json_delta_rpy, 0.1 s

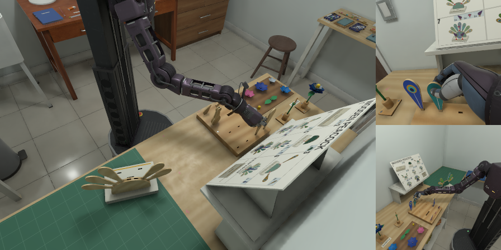R 657 -317 113, 68 38 -63, 55 -83 9, 7, tips 13 29 104, 20 46 106, 5 50 105, -8 33 56, -18 33 50. Base. Camera 370 -958 791, -2 63 -78, 99 13 8

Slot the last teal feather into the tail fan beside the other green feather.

{"arm": {"grip": 0.00, "thumb": {"thumb_x": 0.0, "thumb_y": 1.2, "thumb_z": 0.0}, "middle": {"middle_x": 0.0, "middle_y": -1.4, "middle_z": 0.1}}}
